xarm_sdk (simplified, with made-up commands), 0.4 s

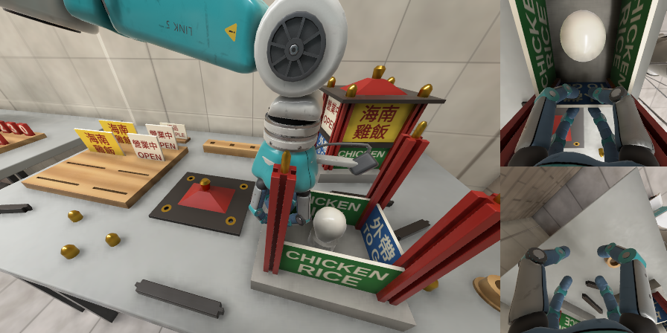R 388 -417 130, 1 0 -100, -19 98 0, 55, tips 0 -34 123, 34 0 123, 0 34 123, -34 0 123. L 345 25 95, 0 0 -100, -69 -73 0, 23, tips 0 18 123, 18 0 123, 0 -18 123, -19 0 123. Base. Head 15 35. Camera 162 23 309, 79 21 -57, 26 -97 0
right.set_servo_cartesian([388.2, -416.6, 130.4, 179.9, 0.6, -169.2])
right.set_gripper_position(371)
right.move_thumb(0.0, -34.4, 122.6)
right.move_index(34.5, 0.0, 122.8)
right.move_middle(0.0, 34.1, 122.8)
right.move_ring(-34.5, 0.0, 122.9)
left.set_servo_cartesian([345.4, 24.6, 95.5, 179.9, 0.0, -43.4])
left.set_gripper_position(156)
left.move_thumb(0.0, 18.2, 122.7)
left.move_index(18.3, 0.0, 122.6)
left.move_middle(0.0, -18.4, 122.5)
left.move_ring(-18.5, 0.0, 122.7)
base.move(0.0, 0.0, 0.0)
head.move(15.0, 35.0)

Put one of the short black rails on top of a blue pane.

right.set_gripper_position(369)
right.move_index(34.2, 0.0, 122.8)
right.move_middle(0.0, 34.2, 122.8)
right.move_ring(-33.9, 0.0, 122.8)
left.set_servo_cartesian([345.2, 25.1, 116.0, 179.9, 0.0, -43.4])
left.set_gripper_position(163)
left.move_thumb(0.0, 18.3, 122.9)
left.move_middle(0.0, -19.4, 122.7)
left.move_ring(-19.6, 0.0, 122.2)
head.move(14.9, 35.0)
